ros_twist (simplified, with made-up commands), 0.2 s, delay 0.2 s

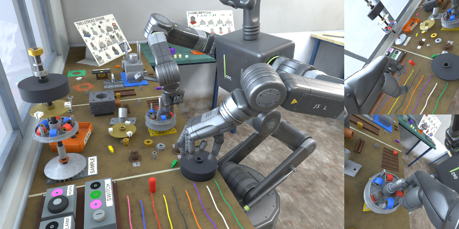R 412 -7 82, 0 0 -100, -59 -81 0, 5, tips 16 32 124, 16 60 126, 6 45 63, -10 43 56, -22 42 51. L 506 368 175, 0 0 -100, -77 64 0, 34, tips 15 -22 125, 24 -71 126, 6 -71 125, -10 -41 66, -21 -39 60. Base. Camera 779 758 555, -39 -78 -50, -90 44 1

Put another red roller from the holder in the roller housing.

right_twist: {linear: {x: 0.000, y: 0.000, z: -0.001}, angular: {x: 0.00, y: 0.00, z: 0.00}}
right_gripper: {position: 0.009}
right_thumb: {thumb_x: 0.000, thumb_y: -0.005, thumb_z: 0.000}
right_index: {index_x: -0.001, index_y: 0.010, index_z: 0.000}
right_middle: {middle_x: 0.000, middle_y: 0.000, middle_z: 0.000}
right_ring: {ring_x: 0.000, ring_y: 0.000, ring_z: 0.000}
right_little: {little_x: 0.000, little_y: 0.000, little_z: 0.000}
left_twist: {linear: {x: 0.000, y: 0.000, z: 0.000}, angular: {x: 0.00, y: 0.00, z: 0.00}}
left_gripper: {position: 0.034}
left_thumb: {thumb_x: 0.000, thumb_y: 0.000, thumb_z: 0.000}
left_index: {index_x: 0.000, index_y: 0.000, index_z: 0.000}
left_middle: {middle_x: 0.000, middle_y: 0.000, middle_z: 0.000}
left_ring: {ring_x: 0.000, ring_y: 0.000, ring_z: 0.000}
left_little: {little_x: 0.000, little_y: 0.000, little_z: 0.000}
cmd_vel: {linear: {x: 0.000, y: 0.000}, angular: {z: 0.00}}
